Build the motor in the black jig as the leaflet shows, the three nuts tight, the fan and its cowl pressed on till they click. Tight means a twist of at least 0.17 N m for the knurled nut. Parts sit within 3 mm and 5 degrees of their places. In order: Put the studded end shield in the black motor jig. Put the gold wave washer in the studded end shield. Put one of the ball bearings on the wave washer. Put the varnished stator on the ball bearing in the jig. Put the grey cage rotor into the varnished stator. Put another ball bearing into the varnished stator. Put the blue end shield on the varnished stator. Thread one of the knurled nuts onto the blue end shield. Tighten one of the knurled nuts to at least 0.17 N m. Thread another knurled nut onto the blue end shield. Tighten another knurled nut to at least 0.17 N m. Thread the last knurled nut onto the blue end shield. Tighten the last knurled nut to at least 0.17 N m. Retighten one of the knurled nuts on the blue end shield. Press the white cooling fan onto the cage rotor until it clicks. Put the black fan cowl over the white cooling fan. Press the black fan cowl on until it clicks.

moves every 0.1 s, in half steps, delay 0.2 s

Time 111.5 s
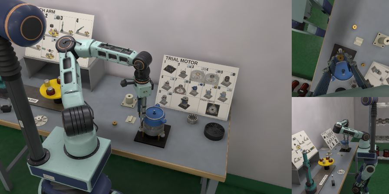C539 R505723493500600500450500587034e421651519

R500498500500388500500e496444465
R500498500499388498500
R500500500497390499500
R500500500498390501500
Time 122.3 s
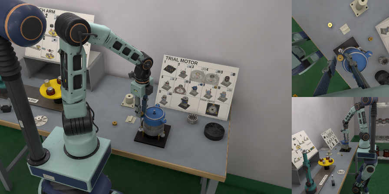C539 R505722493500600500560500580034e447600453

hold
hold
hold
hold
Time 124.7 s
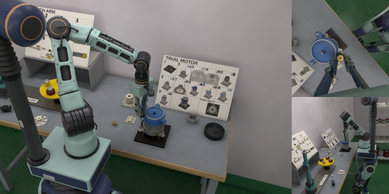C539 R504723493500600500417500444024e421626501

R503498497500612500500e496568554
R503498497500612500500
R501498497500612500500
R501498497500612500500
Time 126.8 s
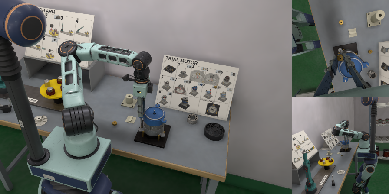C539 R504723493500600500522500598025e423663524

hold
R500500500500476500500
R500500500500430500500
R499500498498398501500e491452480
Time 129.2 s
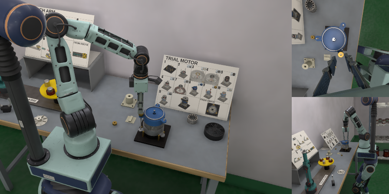C539 R501716495500600500509500400034e421611481

R444534533500468500500
R446542532500466500505
R446546532501466502500e487500492
R445546530501466502500
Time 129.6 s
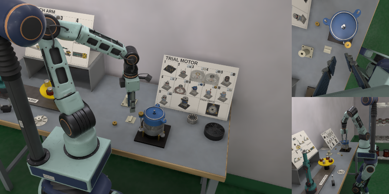C539 R489723502501600500532500405039e416611478

R447548530500466500500
R449552529500466500500
R453554529501466502500
R458558526503466501503
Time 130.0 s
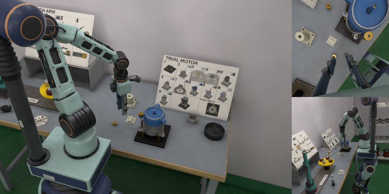C539 R476736509500600499558499419039e414612478

R465562521502466499500e511510526
R475560513500470500500e512516534
R487550507500480500500e516514533
R497534503503490501500e515508524
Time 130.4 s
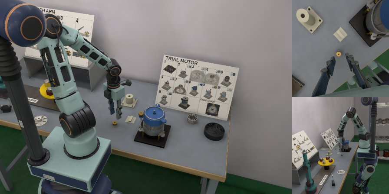C539 R470747513500600499574499433042e416614484

R498518501e511504513
R500508500
hold
hold
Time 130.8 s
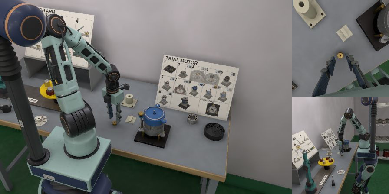C539 R469753513500600500577500437042e418616487

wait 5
R500502500
hold
hold
hold
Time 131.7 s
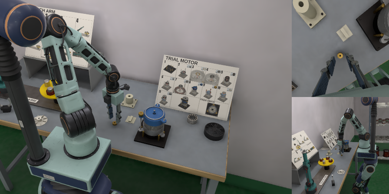C539 R469753513500600500577500436042e418616487

R500512500
R498526501
R498528501
R500524500
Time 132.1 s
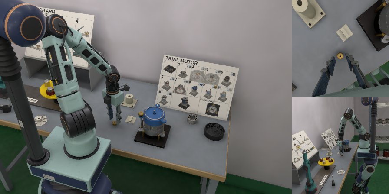C539 R469756513500600500577500436042e419617490

R500520500
R500516500
R500508500
hold
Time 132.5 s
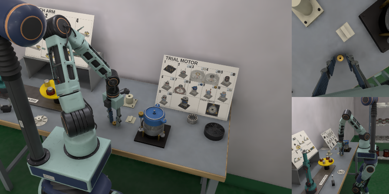C539 R469760513500600500577500436042e421619493

R500500500
R500500500500500500472
hold
hold
hold
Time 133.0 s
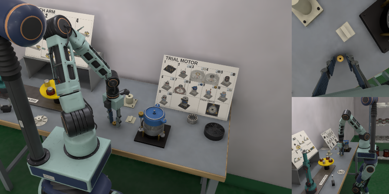C539 R469761513500600500577500436033e421619494

hold
hold
hold
hold
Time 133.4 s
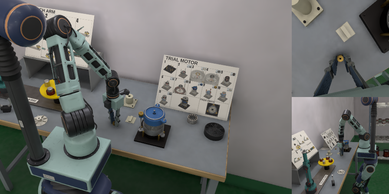C539 R469761513500600500577500436024e421619494

R503482501500494500500
R508458506500488500500
R523438511500480500500e495476463
R540426518500470500500e502476465
R554424521498466501500e516478473
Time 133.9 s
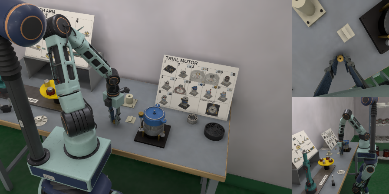C539 R470754514500600501581501441024e421616488

R563424522497464499500
R566428519499466498500
R569428516500464500500
R571432509500466500500
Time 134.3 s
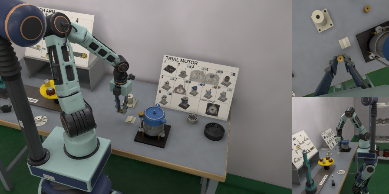C539 R482738519500600500593500464024e426611482

R572434506499466498500e535490492
R574434499499464498500e534494494
R575434495500464500500e538494493
R576436488500466500500e540494492
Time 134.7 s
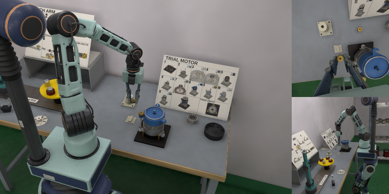C539 R500721520500600500600500493024e434608480

R575440484499466498500
R573448478499468498500
R570458475500470500500
R557478475500476500500
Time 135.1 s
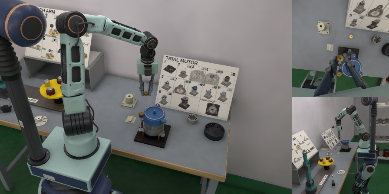C539 R514709518500600500599500516024e443607478

R540498481499482498500
R522516490499488498500
R511526494499492498500
R503524497e500506513
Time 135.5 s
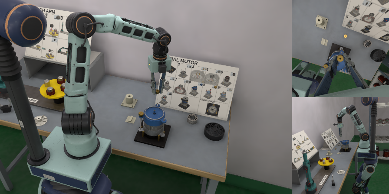C539 R525706513500600500595500532024e449608480

R500514500
hold
hold
hold
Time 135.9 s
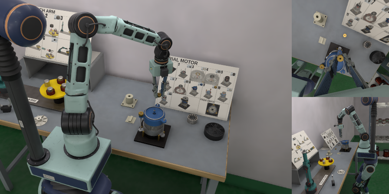C539 R526710513500600500594500534024e450609482

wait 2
R498506501
R496514501
R498522501
R500528500
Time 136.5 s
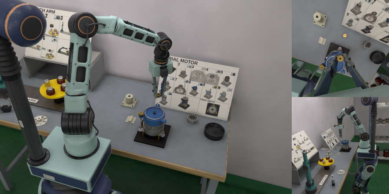C539 R525711513500600500594500534024e450609482

R500534500
R500534500
R500526500
R500520500
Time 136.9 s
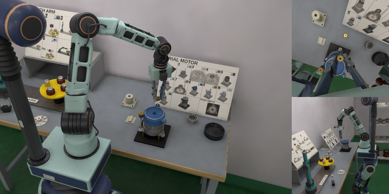C539 R525718513500600499594500534024e451611485

R499518498
R500516500
R500508500
R500502500
